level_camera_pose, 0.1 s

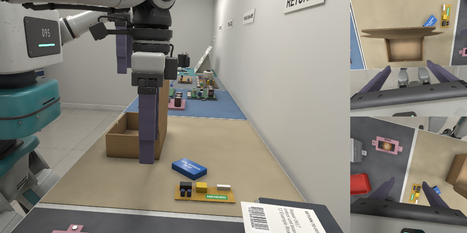R -40 188 440, 0 100 0, -1 0 100, 96. L -141 84 759, 0 100 0, 4 0 -100, 128. Base. Camera 332, 1 29 96, 100 -4 0
R490547360500600500499500600096 L465521440500600500504500400128 B500500500

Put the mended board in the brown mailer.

R500554365500600500501500600076
